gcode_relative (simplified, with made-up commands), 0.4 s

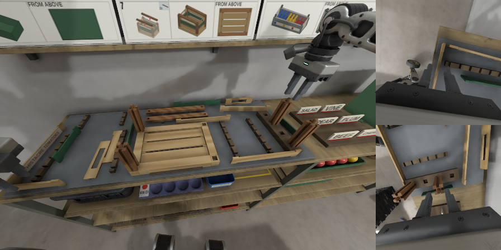R 558 -344 184, 0 0 -100, 98 21 0, 32. L 221 486 75, -4 19 -98, 98 19 0, 29. Base. Camera 121 7 425, 71 6 -70, 8 -100 0

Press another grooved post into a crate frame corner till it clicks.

T1 G91 G1 X0.1 Y0.8 Z-19.2
